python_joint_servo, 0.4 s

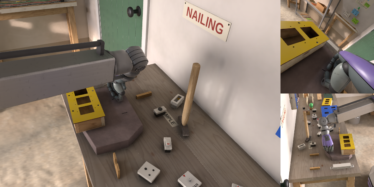R joints -12 81 276 31 -84 -89, 742 240 34, -4 -12 -99, -15 98 -11, 0, tips 18 36 104, 19 59 104, 6 36 87, -8 32 78, -18 33 70. Torso joints 679. Base. Camera 502 -407 601, 37 69 -62, 89 -45 3
arm.servo_j([-0.210, 1.421, 0.276, 0.539, -1.459, -1.562])
arm.gripper.move(0.000)
arm.move_thumb(0.018, 0.036, 0.104)
arm.move_index(0.019, 0.059, 0.104)
arm.move_middle(0.006, 0.036, 0.087)
arm.move_ring(-0.008, 0.032, 0.078)
arm.move_little(-0.018, 0.033, 0.070)
torso.move(0.679)
base.move(0.000, 0.000, 0.000)

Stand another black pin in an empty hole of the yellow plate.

arm.servo_j([-0.209, 1.416, 0.276, 0.537, -1.455, -1.565])
arm.move_thumb(0.018, 0.042, 0.102)
arm.move_index(0.020, 0.054, 0.102)
arm.move_middle(0.006, 0.035, 0.084)
arm.move_ring(-0.009, 0.031, 0.076)
arm.move_little(-0.017, 0.032, 0.067)
